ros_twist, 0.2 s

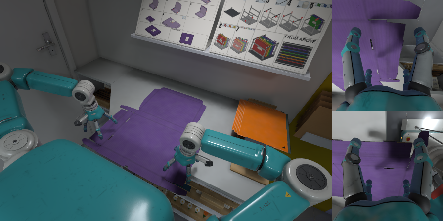R 358 -151 57, 8 9 -99, -71 71 1, 126, tips 0 -73 123, 72 0 124, 0 72 123, -72 0 123. L 357 281 58, 7 -8 -99, -70 71 -11, 126, tips 0 73 123, 73 0 123, 0 -73 123, -73 0 123. Base. Camera -9 -230 678, 68 31 -67, 46 -89 6

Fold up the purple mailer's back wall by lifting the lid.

right_twist: {linear: {x: 0.001, y: 0.267, z: -0.012}, angular: {x: -0.12, y: 0.11, z: 0.00}}
right_gripper: {position: 0.126}
right_thumb: {thumb_x: 0.000, thumb_y: 0.000, thumb_z: 0.000}
right_index: {index_x: 0.000, index_y: 0.000, index_z: 0.000}
right_middle: {middle_x: 0.000, middle_y: 0.000, middle_z: 0.000}
right_ring: {ring_x: 0.000, ring_y: 0.000, ring_z: 0.000}
left_twist: {linear: {x: 0.169, y: 0.077, z: 0.099}, angular: {x: -0.36, y: 0.18, z: 1.75}}
left_gripper: {position: 0.111}
left_thumb: {thumb_x: 0.000, thumb_y: -0.059, thumb_z: 0.000}
left_index: {index_x: -0.060, index_y: 0.000, index_z: 0.000}
left_middle: {middle_x: 0.000, middle_y: 0.060, middle_z: 0.000}
left_ring: {ring_x: 0.060, ring_y: 0.000, ring_z: 0.000}
cmd_vel: {linear: {x: 0.000, y: 0.000}, angular: {z: 0.00}}
